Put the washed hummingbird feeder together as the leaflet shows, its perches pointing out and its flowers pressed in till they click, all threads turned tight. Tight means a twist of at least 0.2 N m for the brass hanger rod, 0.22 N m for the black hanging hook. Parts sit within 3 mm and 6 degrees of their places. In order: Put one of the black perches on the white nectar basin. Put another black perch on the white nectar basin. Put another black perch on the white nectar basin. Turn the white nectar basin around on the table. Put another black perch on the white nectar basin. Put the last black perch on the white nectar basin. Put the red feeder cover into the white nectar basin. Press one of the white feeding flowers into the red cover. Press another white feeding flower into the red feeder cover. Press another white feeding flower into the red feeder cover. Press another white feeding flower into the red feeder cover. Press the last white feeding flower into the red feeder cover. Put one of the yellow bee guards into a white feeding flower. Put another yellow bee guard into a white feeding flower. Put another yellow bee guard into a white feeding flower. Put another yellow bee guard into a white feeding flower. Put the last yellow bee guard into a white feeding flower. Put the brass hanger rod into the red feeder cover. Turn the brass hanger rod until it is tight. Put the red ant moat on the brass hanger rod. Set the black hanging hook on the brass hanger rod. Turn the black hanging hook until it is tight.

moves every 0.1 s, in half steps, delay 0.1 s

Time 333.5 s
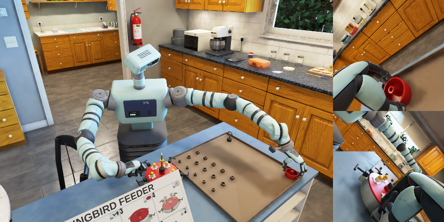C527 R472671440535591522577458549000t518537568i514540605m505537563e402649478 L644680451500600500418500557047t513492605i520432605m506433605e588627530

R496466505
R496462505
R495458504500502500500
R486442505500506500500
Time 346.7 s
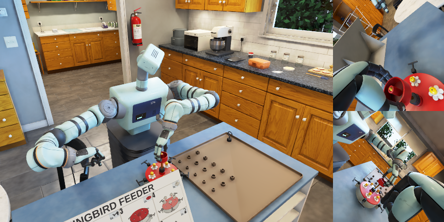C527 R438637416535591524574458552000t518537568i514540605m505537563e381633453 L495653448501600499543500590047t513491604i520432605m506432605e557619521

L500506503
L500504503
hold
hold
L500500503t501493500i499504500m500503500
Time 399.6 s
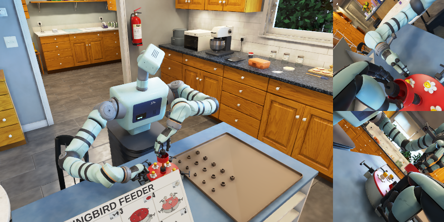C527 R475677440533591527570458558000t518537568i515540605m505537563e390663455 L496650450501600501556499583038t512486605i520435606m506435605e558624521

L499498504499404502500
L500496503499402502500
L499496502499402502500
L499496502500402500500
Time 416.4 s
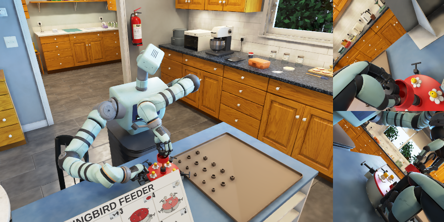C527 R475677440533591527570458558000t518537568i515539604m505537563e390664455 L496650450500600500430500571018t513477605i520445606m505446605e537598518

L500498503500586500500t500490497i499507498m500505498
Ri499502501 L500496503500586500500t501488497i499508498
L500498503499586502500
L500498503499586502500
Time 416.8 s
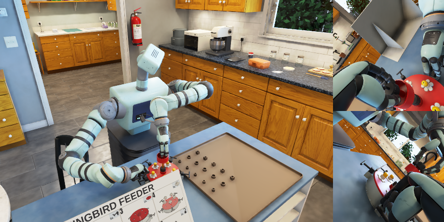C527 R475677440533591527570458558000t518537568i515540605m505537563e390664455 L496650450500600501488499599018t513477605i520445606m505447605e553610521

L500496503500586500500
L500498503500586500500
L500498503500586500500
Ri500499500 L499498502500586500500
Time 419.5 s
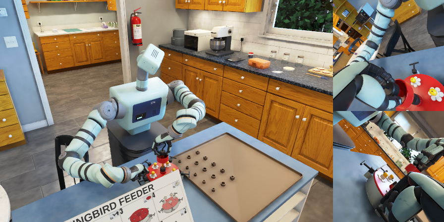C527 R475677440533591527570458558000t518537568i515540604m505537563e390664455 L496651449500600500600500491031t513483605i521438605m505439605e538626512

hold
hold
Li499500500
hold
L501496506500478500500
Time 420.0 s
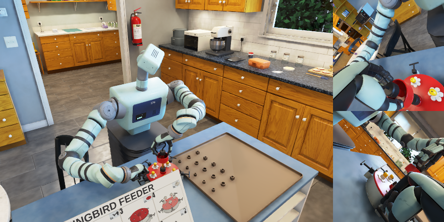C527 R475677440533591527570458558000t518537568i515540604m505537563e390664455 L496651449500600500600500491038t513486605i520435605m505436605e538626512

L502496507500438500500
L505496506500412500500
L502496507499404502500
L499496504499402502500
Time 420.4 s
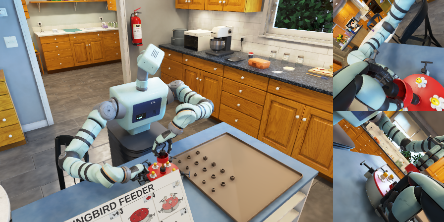C527 R475677440533591527570458558000t518537568i515540604m505537563e390664455 L496651450501600501583499556038t513486605i520435605m505436605e554628518

L498496503499402502500
L498496503499402502500e515454516
L499496502499402502500
L500496503499402502500
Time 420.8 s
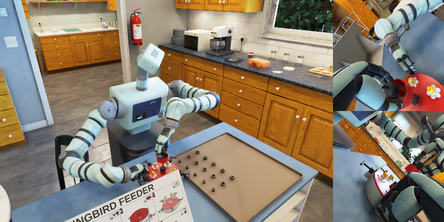C527 R475677440533591527570458558000t518537568i515540604m505537563e390663455 L496651450500600501531499595038t513486605i520435605m505436605e557617522

L500498503499402502500
L499496502500402500500
L498496503500402500500
L499496504500402500500
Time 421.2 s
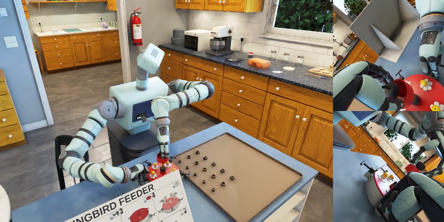C527 R475677440533591527570458558000t518537568i515540604m505537563e390663455 L496651450499600500458499591038t513486605i520435605m505436605e544602519

L502496504501400498500
L499494504500424497500
L498494503498464499500
hold
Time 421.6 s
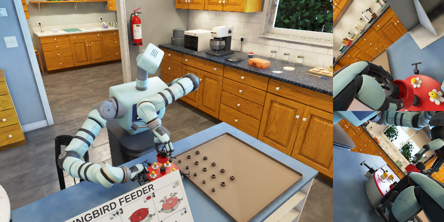C527 R475677440533591527570458558000t518537568i515540604m505537563e390663455 L496651450500600499418500557038t513486605i520435605m505436605e528594518

hold
L501496506
hold
Lt500495500i500504500m501505500
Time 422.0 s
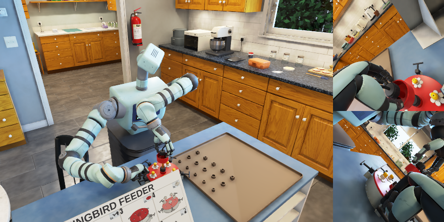C527 R475677440533591527570458558000t518537568i515540604m505537563e390663455 L496650450500600499417500556038t513486605i520435605m505436605e528594518

hold
Lt500495500i500504500m500505500
Lt500495500i500504500m500505500
Lt499496500i500504500m500505500
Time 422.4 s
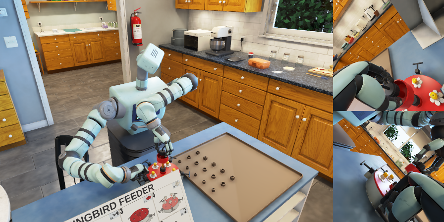C527 R475677440533591527570458558000t518537568i515540604m505537563e390663455 L496650450500600500417500556027t513480605i520440605m505442605e528594518

Lt499495500i500504500m500505500
Lt500498500i500504500m500505500
Lt500501500i500504500m500505500
Li500504500m500500499
L500498503t500496499i500499500m500501499
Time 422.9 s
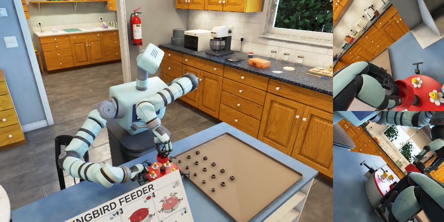C527 R475677440533591527570458558000t518537568i515540604m505537563e390663455 L496650450500600500417500556021t513479605i520445605m506447606e528594518

Ri500499500 Lt501491498i500500499m500503499
Lt501489498i500502499m500504499
Ri500501500 Lt501491498m500505499
hold
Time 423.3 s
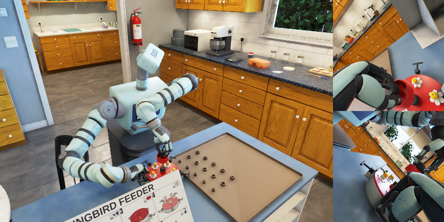C527 R475677440533591527570458558000t518537568i515539604m505537563e390663455 L496651450500600500417500556019t513477605i520445605m506446605e528594518

L500498503500520500500i499503499m499505498
L500498503500554500500
Ri499501500 L502496501500578500500t500491498i499504499
L502496501500584500500
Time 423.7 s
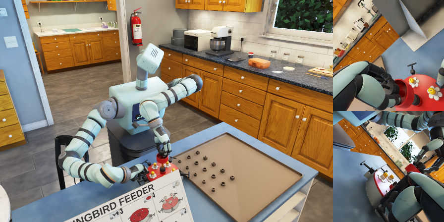C527 R475677440533591527570458558000t518537568i515538604m505537563e390663455 L496651450500600500442500582018t514477604i519444605m505447605e539598519

L500498503500586500500t499490497i500505499m500505498
L499498504500586500500
L499496504499586502500t498490497
L500498503499586502500
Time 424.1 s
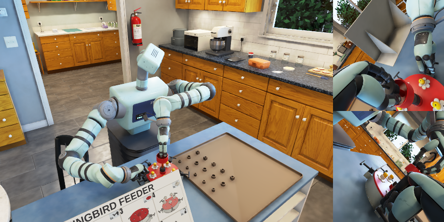C527 R475677440533591527570458558000t518537568i515538604m505537563e390663455 L496651450500600500513500599018t514476604i520444605m505447605e554611521

Ri499504501 L502498501500586500500
Ri499505502 L500496503500586500500
Ri500502501 L500498503502584501500
Ri500502501 L500498503502586501500
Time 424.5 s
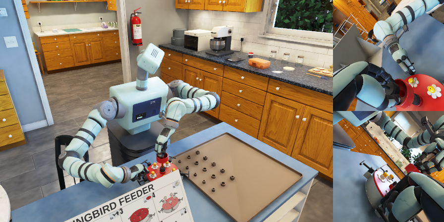C527 R475677440533591527570458558000t518537568i515540605m505537563e390663455 L496651450500600501564499577018t514476604i520445605m505447605e557623521

L500496503500586500500
L500498503498586499500
L499498502500586500500
Ri499500500 L499498502500586500500
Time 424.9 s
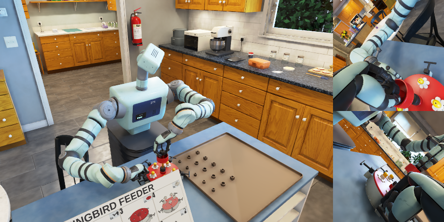C527 R475677440533591527570458558000t518537568i515541605m505537563e390663455 L496651449500600501598500521018t513476604i520445605m505447605e547628515

L499498504498566499500
L499498504498530499500
Ri500499500
hold
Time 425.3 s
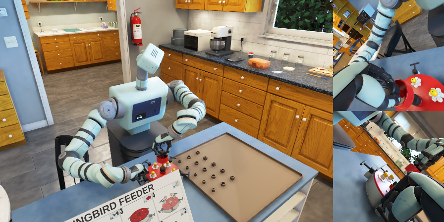C527 R475677440533591527570458558000t518537568i514540605m505537563e390663455 L496651449499600500600501491018t513477604i520445605m505447605e538625512

Lt497493498i499503499m501503499
Lt499497500i500502500m500502500
Lt501500500i501500500m499500500
Lt501501500i500499500m499499500
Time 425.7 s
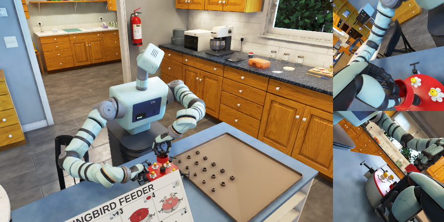C527 R475677440533591527570458558000t518537568i514540605m505537563e390663455 L496651449500600500600500491019t513478605i520445605m505447605e538625512

L501498506500502500500t501501500i500498500m500498500
Lt500502500i500498500m500498500
Lt500503500i500497500m500497500
Lt500508500i500492500m500491500
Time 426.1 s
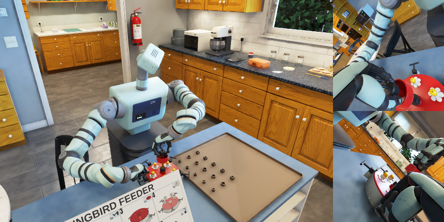C527 R475677440533591527570458558000t518537568i514540605m505537563e390663455 L496651449500600500600500491024t513480605i520442605m505444605e538625512

Ri500501500 Lt500506500i500494500
Li500496500m501494500
Ri500499500 Lm501497500
Ri500500501 Li500499500
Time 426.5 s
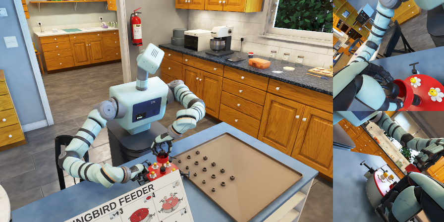C527 R475677440533591527570458558000t518537568i514540604m505537563e390663455 L496651449500600500600500491037t513485605i520436605m505436605e538625512

hold
L501496506500476500500
L502496507501436498500
L506496509500410500500
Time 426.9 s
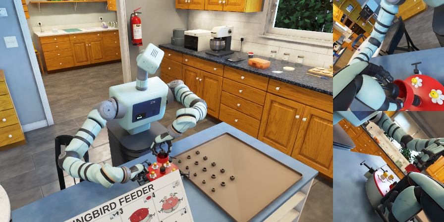C527 R475677440533591527570458558000t518537568i515539604m505537563e390663455 L496651450501600501597499522038t513486605i520435605m506435605e545627514

L504496508497404500500
Ri499502501 L499496504499402502500
L499496502499402502500
L499496502499402502500e513456512
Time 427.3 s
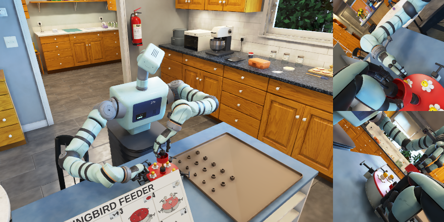C527 R475677440533591527570458558000t518537568i514540605m505537563e390663456 L496651450501600501564499577038t513486605i520435605m506435605e558622521

L499496504499402502500
Ri500499500 L499496504499402502500
L500496503499402502500
L500496503500402500500
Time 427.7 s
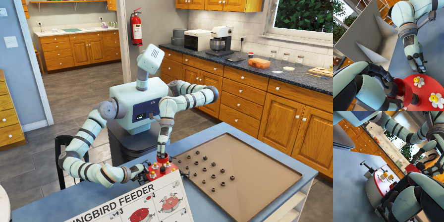C527 R475677440533591527570458558000t518537568i514540605m505537563e390663455 L496651450500600500494500600038t513486605i520435605m506435605e553608521

L499496502500402500500
L499496502500402500500
L500496503500402500500
L499496504500424500500
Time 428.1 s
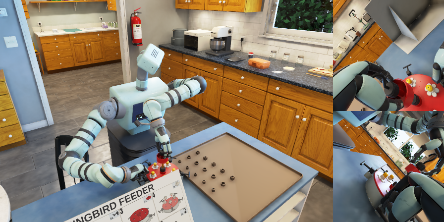C527 R475677440533591527570458558000t518537568i514540604m505537563e390663455 L496651450499600500427499569038t513486605i520435605m506435605e533596518

L499494504501464498500
hold
hold
hold
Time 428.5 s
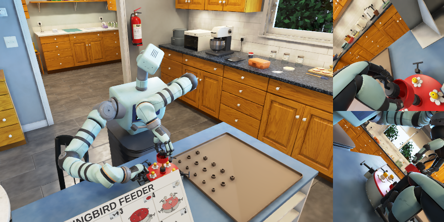C527 R475677440533591527570458558000t518537568i515540604m505537563e390663455 L496651450500600500417500556038t513486605i520435605m506435605e528594518

hold
Ri500501500
Lt500495500i500505500m500505500
hold
